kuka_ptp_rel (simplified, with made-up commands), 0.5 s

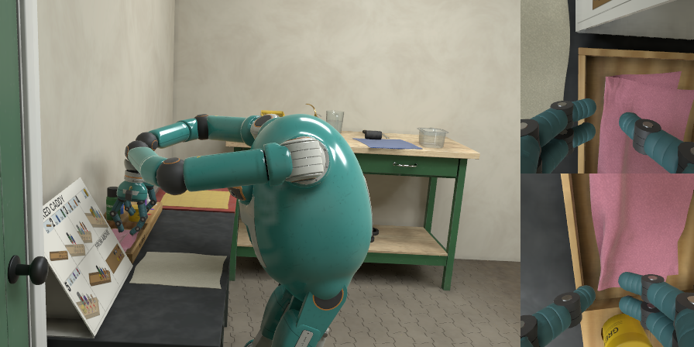R joints 71 71 -61 110 79 -83 64, 467 -269 891, 11 -2 -99, 98 -15 11, 20, tips 0 -19 146, 12 18 147, -12 18 147. L joints 92 12 -67 70 -111 95 65, 489 -83 891, 12 8 -99, 98 -15 10, 20, tips 0 19 145, 12 -18 147, -12 -18 146. Torso joints 468. Base. Camera 379 1645 1461, -16 -96 -22, -99 15 5

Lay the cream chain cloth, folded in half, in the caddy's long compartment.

R: PTP_REL {A1 0.37, A2 -1.02, A3 -0.21, A4 2.33, A5 -0.41, A6 -1.27, A7 3.18}
R: GRIP(38.6)
R: SET_thumb({thumb_x 0.0, thumb_y -12.1, thumb_z 0.2})
R: SET_index({index_x 0.0, index_y 11.7, index_z 0.4})
R: SET_middle({middle_x 0.0, middle_y 11.6, middle_z 0.1})
L: PTP_REL {A1 -1.41, A2 3.12, A3 0.22, A4 6.01, A5 0.33, A6 1.08, A7 2.36}
L: GRIP(40.2)
L: SET_thumb({thumb_x 0.0, thumb_y 13.3, thumb_z -0.3})
L: SET_index({index_x 0.0, index_y -12.6, index_z -0.1})
L: SET_middle({middle_x 0.0, middle_y -12.9, middle_z 0.1})
